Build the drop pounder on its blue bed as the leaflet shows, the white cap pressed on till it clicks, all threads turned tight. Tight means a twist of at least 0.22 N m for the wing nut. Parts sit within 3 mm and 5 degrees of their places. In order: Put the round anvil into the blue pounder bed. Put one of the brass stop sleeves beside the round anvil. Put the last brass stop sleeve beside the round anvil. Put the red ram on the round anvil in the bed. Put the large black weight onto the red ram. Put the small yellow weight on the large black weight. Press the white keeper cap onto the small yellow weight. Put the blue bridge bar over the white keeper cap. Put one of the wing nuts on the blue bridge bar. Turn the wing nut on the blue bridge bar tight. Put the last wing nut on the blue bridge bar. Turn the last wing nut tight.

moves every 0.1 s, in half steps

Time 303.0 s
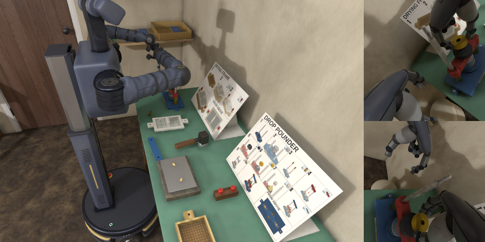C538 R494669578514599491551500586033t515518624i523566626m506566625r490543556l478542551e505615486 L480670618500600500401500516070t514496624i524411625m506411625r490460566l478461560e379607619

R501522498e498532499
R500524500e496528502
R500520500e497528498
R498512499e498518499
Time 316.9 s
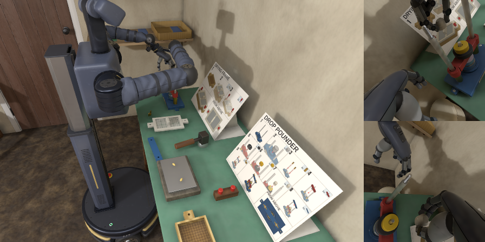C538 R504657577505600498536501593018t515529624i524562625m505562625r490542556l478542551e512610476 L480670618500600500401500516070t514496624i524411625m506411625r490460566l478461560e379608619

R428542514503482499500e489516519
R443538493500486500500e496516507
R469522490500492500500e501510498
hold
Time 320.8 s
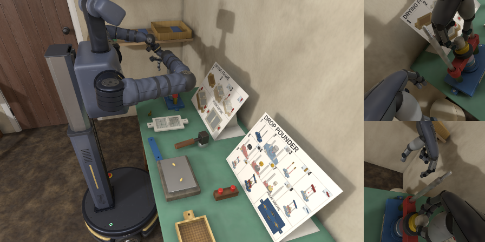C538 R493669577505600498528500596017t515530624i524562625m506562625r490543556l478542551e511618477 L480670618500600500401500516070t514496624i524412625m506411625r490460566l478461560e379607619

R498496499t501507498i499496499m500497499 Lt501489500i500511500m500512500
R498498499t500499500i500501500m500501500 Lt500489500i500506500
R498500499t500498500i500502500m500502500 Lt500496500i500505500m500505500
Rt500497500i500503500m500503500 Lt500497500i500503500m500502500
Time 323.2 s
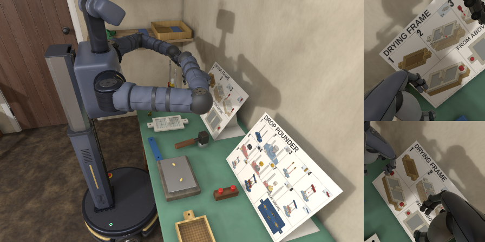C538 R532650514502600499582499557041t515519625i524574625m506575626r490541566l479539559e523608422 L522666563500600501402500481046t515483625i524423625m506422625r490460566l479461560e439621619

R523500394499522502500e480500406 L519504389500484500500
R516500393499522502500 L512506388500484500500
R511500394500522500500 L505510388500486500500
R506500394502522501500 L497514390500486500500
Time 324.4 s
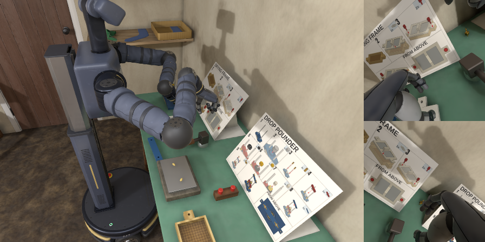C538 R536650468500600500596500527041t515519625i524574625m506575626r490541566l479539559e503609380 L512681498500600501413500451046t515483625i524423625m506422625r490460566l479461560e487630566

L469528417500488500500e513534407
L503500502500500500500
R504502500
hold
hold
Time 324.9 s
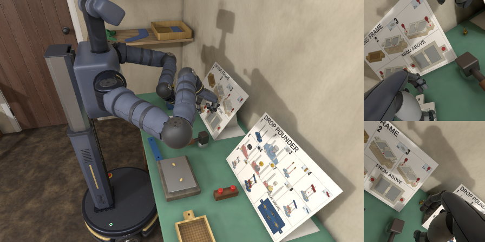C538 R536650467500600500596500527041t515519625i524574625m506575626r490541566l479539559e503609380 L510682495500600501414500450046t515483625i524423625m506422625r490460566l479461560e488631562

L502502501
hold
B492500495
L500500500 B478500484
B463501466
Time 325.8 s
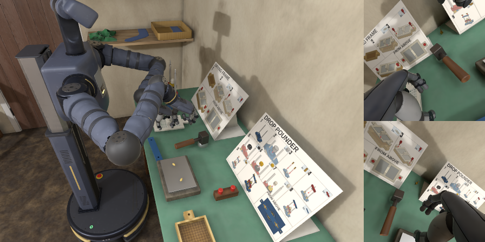C538 R506650444500600501599499514041t515519625i524574625m506575626r490541566l479539559e463609362 L485682474500600501408501462046t515483625i524423625m506422625r490460566l479461560e473631545

B461503464
L506502506 B476502478
R505502503
R510504504 L508504502
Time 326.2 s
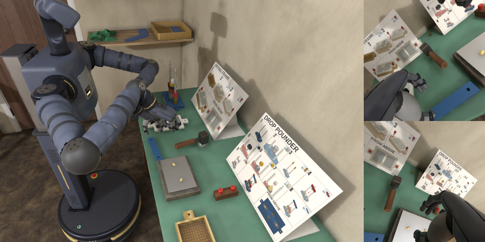C538 R492650434501600500600499506041t515519625i524574625m506575626r490541566l479539559e442609355 L473682466501600501405501469046t515483625i524423625m506422625r490460566l479461560e466631537

hold
hold
hold
hold
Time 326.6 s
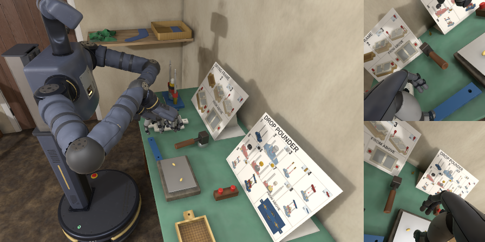C538 R493650435500600500600500507041t515519625i524574625m506575626r490541566l479539559e443609356 L474682467500600501405500468046t515483625i524423625m506422625r490460566l479461560e466631537

hold
hold
L501522487500498500500e500500484 B500500500
L498542473498494499500e498512468
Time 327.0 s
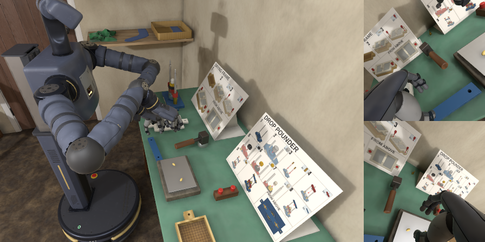C538 R494650435500600500600500507041t515519625i524574625m506575626r490541566l479539559e444609356 L475684466500600501405500468046t515483625i524423625m506422625r490460566l479461560e466631536

L499548467498492499500e490536466
L500544469499494502500e484550472
L500528484500496500500e487536483
hold
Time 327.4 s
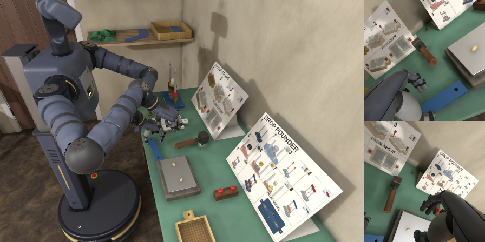C538 R494650435500600500600500507041t515519625i524574625m506575626r490541566l479539559e444609356 L474693460500600501407500464046t515483625i524423625m506422625r490460566l479461560e464639530

hold
hold
hold
hold
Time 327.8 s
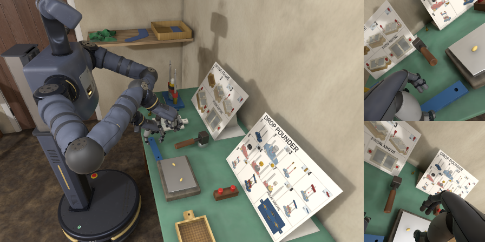C538 R493650435500600500600500507041t515519625i524574625m506575626r490541566l479539559e444609356 L474693460500600500407500463046t515483625i524423625m506422625r490460566l479461560e464639530

L500524500e488532504
L500548500499502502500t500496500i500504500m500504500e474562508
L500556500t500495500i500505500m500505500e470566507
L500548500t500495500i500505500m500505500e474550505
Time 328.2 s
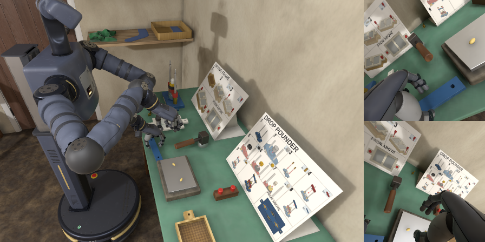C538 R493650435500600500600500507041t515519625i524574625m506575626r490541566l479539559e444609356 L475701460499600500407499464039t515480625i524426625m506426625r490460566l479461560e459649531

L498528499t500495500i500505500m500505500e485530502
L500510500t500496500i500505500m500505500
L500500500t500495500i500505500m500505500
Lt500495500i500505500m500505500
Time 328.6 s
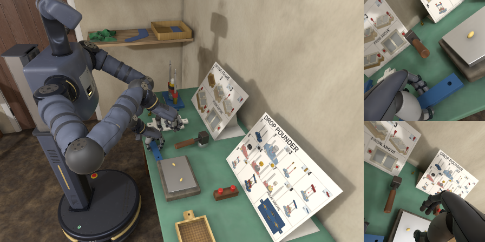C538 R493650435500600500600500507041t515519625i524574625m506575626r490541566l479539559e444610356 L475704460499600500407499464030t515476625i524431626m506431626r490460566l479461560e457652531

Lt500498500i500501500m500501500
Lt501487497i499505499m500505498r500500498l500500499
Lt502476493i498511497m499510496r500500497l500500497
Lt503469489i498515495m499514494r500500497
Lt503471489r500500497l501500497
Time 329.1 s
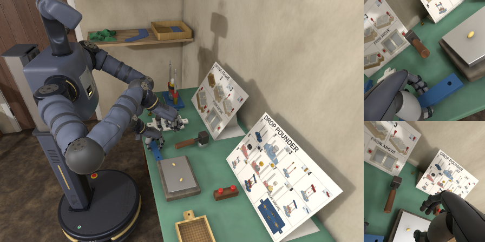C538 R493650435500600500600500507041t515519625i524574625m506575626r490541566l479539559e444610356 L474704460500600500407500464026t515474624i524433625m506433625r490460563l479461557e457652531

Lt503470489i498516495m500516494r500500497
Lr500500497l501499498
Lr500500497l500500498
L500496500
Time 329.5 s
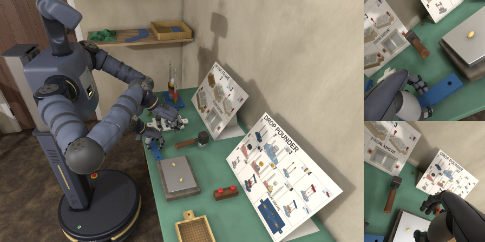C538 R493650435500600500600500507041t515519625i524574625m506575626r490541566l479539559e444610356 L474704460500600500407500464026t515474624i524433625m507433625r490460560l479461554e457652531

L500480500r500499497l500500498
L501458503
L503436518e516468519
L507420542r499499499l500499499e531436538
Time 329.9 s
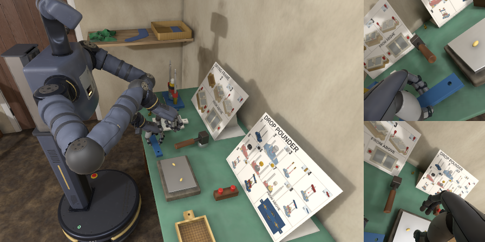C538 R493650435500600500600500507041t515519625i524574625m506575626r490541566l479539559e444609356 L475694463500600500407499464026t515474624i524433625m507433625r490459557l479460552e459649533

L512424568500502500500e536408564
L515436587e530392584
L516440597500502500500r500499499l500499499e518384593
L515440598e504384594
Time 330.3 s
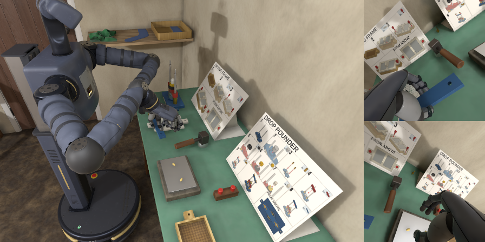C538 R494650435500600500600500507041t515519625i524574625m506575626r490541566l479539559e443609356 L478680481500600500406500466026t515474624i524433625m507433625r490458556l478459551e465628549

L513440597e486408599
L514442595501502503500e470436603
L514442595e458454603
L516442597500502500500e446458603
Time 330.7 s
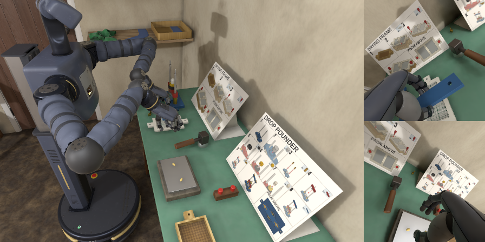C538 R494650435500600500600500507041t515519625i524574625m506575626r490541566l479539559e443609356 L481668501499600499406499467026t515474624i524433625m507433625r490458556l478459551e460612571

L514442595
L514442595500502500500
L515440594502504501500
L515440594
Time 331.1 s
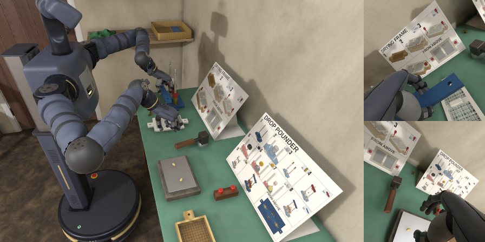C538 R493650435500600500600500507041t515519625i524574625m506575626r490541566l479539559e443609356 L485656522499600500405499469026t515474624i524433625m507433625r490458556l478459551e445605591

L514442595500502500500
L514442595
L514442595501502498500
L514442595
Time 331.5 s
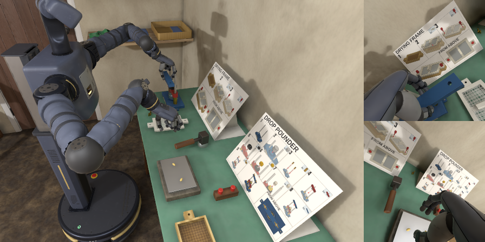C538 R493650435500600500600500507041t515519625i524574625m506575626r490541566l479539559e443609356 L488643542500600500404500471026t515474624i524433625m507433625r490458556l478459551e427603605

L516446597500502500500
L517454599
L518468605500502500500
L517482606
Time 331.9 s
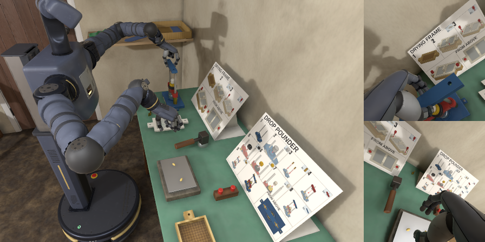C538 R493650435500600500600500507041t515519625i524574625m506575626r490541566l479539559e443609356 L492635564500600499404499472026t515474624i524433625m507433625r490458556l478459551e412604612

L512494594502502501500
L509500573
L506502539
L503500511501500498500
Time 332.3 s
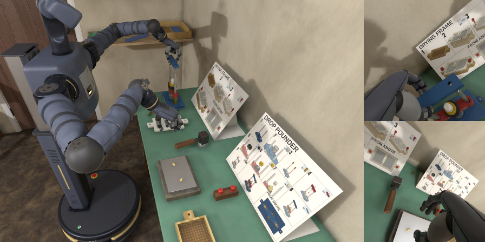C538 R493650435500600500600500507041t515519625i524574625m506575626r490541566l479539559e443609356 L494635578499600500404499473026t515474624i524433625m507433625r490458556l478459551e405606614

hold
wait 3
L498498499
hold
hold
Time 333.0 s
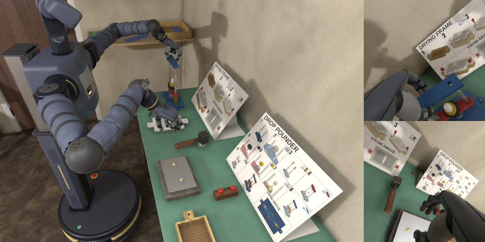C538 R493650435500600500600500507041t515519625i524574625m506575626r490541566l479539559e443609356 L494635577500600500404500473026t515474624i524433625m507433625r490458556l478459551e405606614

hold
Re502508501 L497512498e497514501
L497524498
L498526499
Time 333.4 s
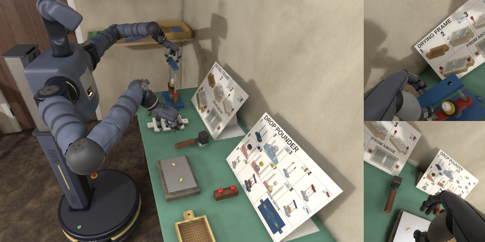C538 R494650435500600500600500507041t515519625i524574625m506575626r490541566l479539559e444610356 L494639577500600500404500473026t515474624i524433625m507433625r490458556l478459551e404608615

L500518500
L498510499
hold
hold
L498506499
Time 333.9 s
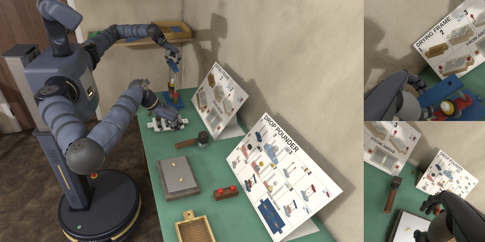C538 R494650435500600500600500507041t515519625i524574625m506575626r490541566l479539559e444610356 L494641577500600500404500473026t515474624i524433625m507433625r490458556l478459551e404608615

L498512499
L498516499
L498514499
L498514499
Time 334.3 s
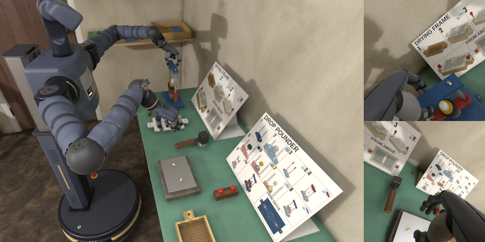C538 R494650435500600500600500507041t515519625i524574625m506575626r490541566l479539559e444610356 L494644577500600500404500473026t515474624i524433625m507433625r490458556l478459551e403609615

L498514499
hold
hold
L500502500499502502500
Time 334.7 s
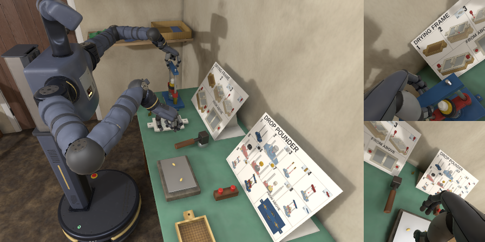C538 R493650435500600500600500507041t515519625i524574625m506575626r490541566l479539559e444610356 L494646577500600500404500473026t515474624i524433625m507433625r490458556l478459551e403609615

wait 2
Lt503477493i499512497m498512495
Lt501492498i500504499m499504498
Lt500501500i500499500m500499500
Lt500502500i500498500m501498500
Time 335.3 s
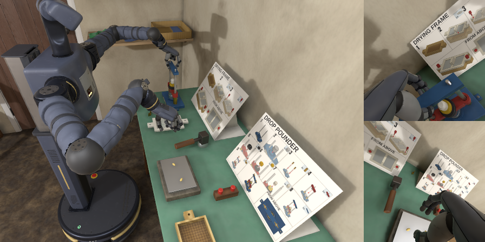C538 R493650435500600500600500507041t515519625i524574625m506575626r490541566l479539559e444610356 L494646577500600500404500474027t515475624i524432625m506432625r490458556l478459551e403609615

L498500499t500503500i500497500m501497500
L499496497t500501500i500499500m500499500
L504476490500498500500t500506500i499495500m500495500r500501501l500501501
L510458476499496497500t500504500r500503503l501502503
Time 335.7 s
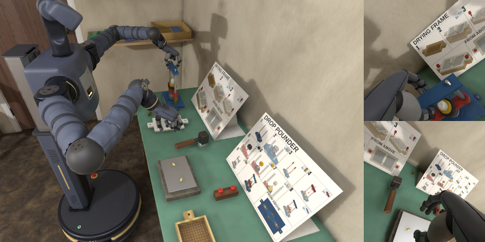C538 R493650435500600500600500507041t515519625i524574625m506575626r490541566l479539559e444610356 L494644576499600500404499473035t515478624i524428626m507428625r490458556l478459551e404609615

L523458446499494497500i500497500r500501506l501502505
L534472418499492497500m499499500r500500505l500501503
L541494403499490497500m499500500r500501503l500500502e592482465
L543512400499490497500r500500502l500500502e595484455
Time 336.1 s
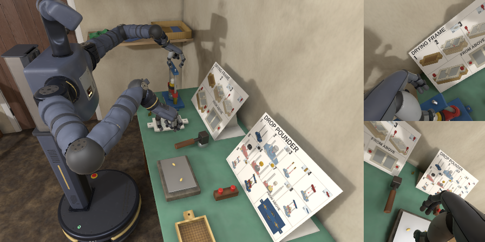C538 R493650435500600500600500507041t515519625i524574625m506575626r490541566l479539559e444610356 L500638560502600499405501468041t515481624i524425626m506425625r490460562l478461556e419606609

L542524401499490497500r500500502e590490452
L539530402498490496500r500499503e591502443
L538530404498490496500r500500502l501500502e588508437
L539530402498490496500r500500502e581504433
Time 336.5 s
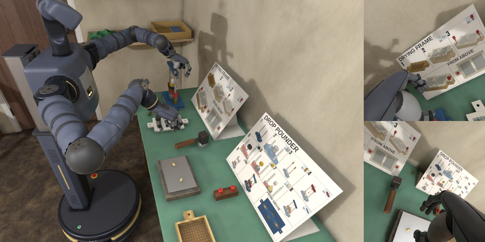C538 R493650435500600500600500507041t515519625i524574625m506575626r490541566l479539559e444610356 L509644539504600498408503460041t515481624i524425626m506425625r490460565l478461558e439605597

L539532402499490497500
L539530402499490497500l500500501
L538530404498490496500
L538532404499490494500
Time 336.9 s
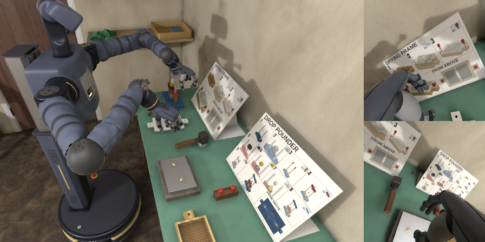C538 R494650435500600500600500507041t515519625i524574625m506575626r490541566l479539559e444610356 L517650518506600497412504454041t515481624i524425626m506425625r490460566l479461559e455608580

L538532404499490494500e554514409
L539532402498490496500e546510402
L539530402498490496500e541514399
L537530405499492497500e534520399
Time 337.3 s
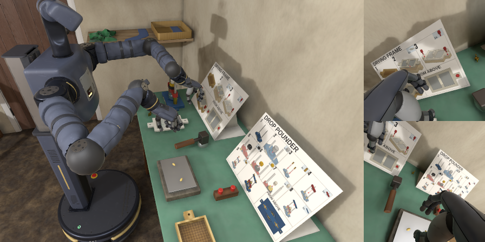C538 R493651435500600500600500507041t515519625i524574625m506575626r490541566l479539559e444610356 L526658497508600497416505447041t515481624i524425626m506425625r490460566l479461559e465611558

L533522419498492496500e521510412
L523522439499494497500
L513508468499496497500
L504504490
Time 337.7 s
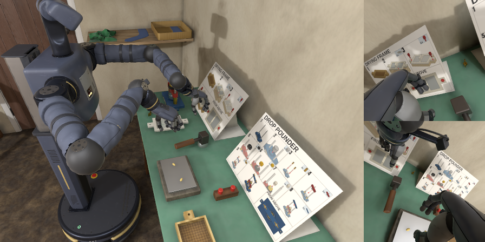C538 R494650435500600500600500507041t515519625i524574625m506575626r490541566l479539559e444610356 L531662483510599497418506443041t515481624i524425626m506425625r490460566l479461559e468613543

hold
hold
hold
hold
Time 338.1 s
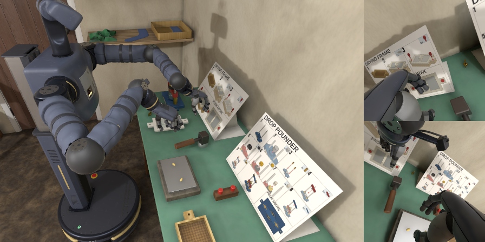C538 R493650435500600500600500507041t515519625i524574625m506575626r490541566l479539559e444610356 L531662483510599497418506443041t515481624i524425626m506425625r490460566l479461559e468613543

B504500496
B515500487
B531499473
R508504498 B544498462
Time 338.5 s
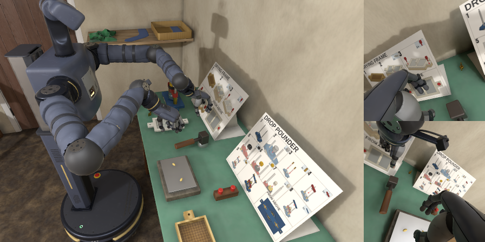C538 R495649433501600500600499504041t515519625i524574625m506575626r490541566l479539559e445610354 L534661480511599496417507445041t515481624i524425626m506425625r490460566l479461559e477613540

L510508495 B552498455
B554498455
B550498458
B539499466
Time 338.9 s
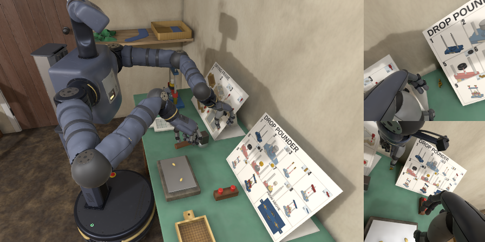C538 R514651414500600500599500490041t515519625i524574625m506575626r490541566l479539559e450610345 L559662456509599495410506458041t515481624i524425626m506425625r490460566l479461559e507613525

B525499478
hold
R492496505 L494494506
hold
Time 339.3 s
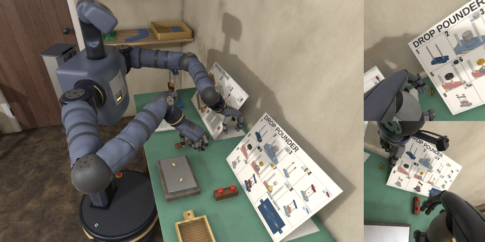C538 R517650409500600500599500486041t515519625i524574625m506575626r490541566l479539559e452610342 L564662449509599495408506461041t515481624i524425626m506425625r490460566l479461559e515613520

hold
hold
hold
hold
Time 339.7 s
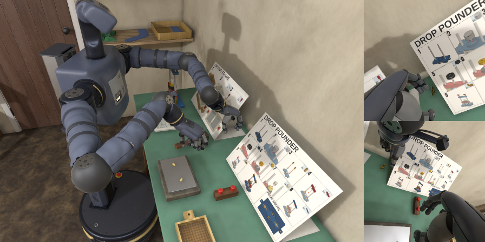C538 R517650409500600500599500486041t515519625i524574625m506575626r490541566l479539559e452610343 L564662449509599495408506461041t515481624i524425626m506425625r490460566l479461559e515613521

hold
hold
L500500500
L505506503
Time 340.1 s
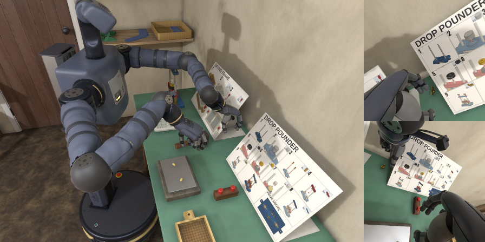C538 R517650410500600500599500486041t515519625i524574625m506575626r490541566l479539559e452610343 L564662449509599494408506461041t515481624i524425626m506425625r490460566l479461559e515613521

L515522514
L528542527
L540558538
L548568544
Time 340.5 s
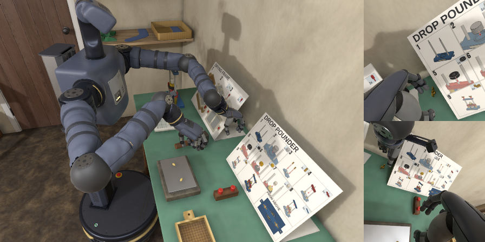C538 R517650410500600500599500486041t515519625i524574625m506575626r490541566l479539559e452610343 L569669454509599495408506461041t515481624i524425626m506425625r490460566l479461559e515617523

L551572543
L551568539e498530508
L551560531e497524498
L551554524499500497500e496526488
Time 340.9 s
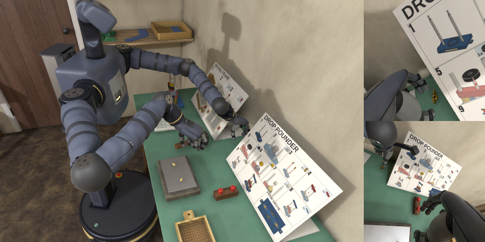C538 R517650410500600500599500486041t515519625i524574625m506575626r490541566l479539559e452610343 L580684462509599495408506461041t515481624i524425626m506425625r490460566l479461559e514624525

L545546518e496524483
L535534512
L519516507
hold
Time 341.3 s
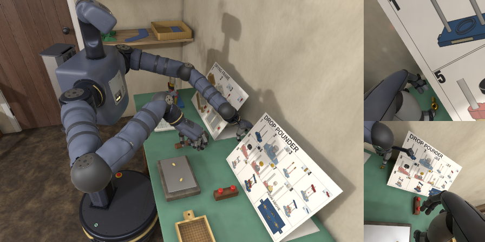C538 R517650409500600500599500486041t515519625i524574625m506575626r490541566l479539559e452610343 L588692465509599495408507461041t515481624i524425626m506425625r490460566l479461559e513628522

hold
hold
L500500500
hold
L499506502500490500500
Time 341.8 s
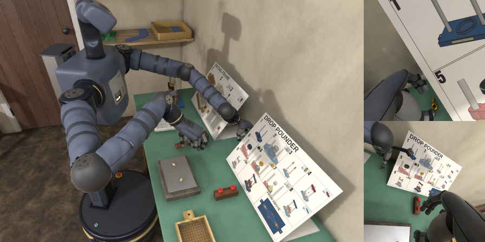C538 R517650410500600500599500486041t515519625i524574625m506575626r490541566l479539559e452610343 L588692465510599494408507461041t515481624i524425626m506425625r490460566l479461559e513628523

L495516504498476496500
L495522504496466495500
L495524504498464496500
L495526504498468496500
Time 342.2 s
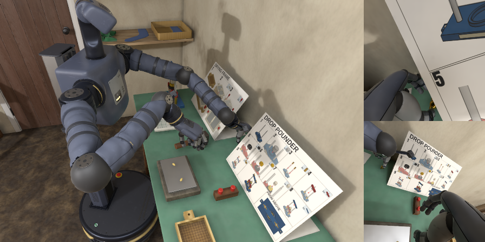C538 R517650410500600500599500486041t515519625i524574625m506575626r490541566l479539559e452610343 L587696466513599495419508442041t515481624i524425626m506425625r490460566l479461559e512632516

L495528504498474496500t500498500i500503500m500502500
L496534502499484497500t500495500i500506500m500505500
L499536502t500495500i500506500m500505500
L499528502t500495500i500506500m500505500
